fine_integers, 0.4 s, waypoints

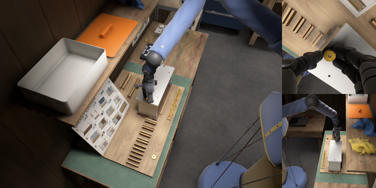R 796 -166 234, 0 0 -100, 45 -89 0, 20, tips 0 -24 176, 15 19 178, -15 19 179. Base. Camera 660 635 1332, 14 -59 -79, -98 -21 -1
79609,-16624,23372,30545,7190,34,1978,0,-2351,17639,1517,1859,17816,-1517,1896,17859,0,0,0

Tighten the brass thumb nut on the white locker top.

79787,-16632,23342,31056,-4766,107,0,0,-460,16920,1517,600,17277,-1517,574,17244,4,2,2
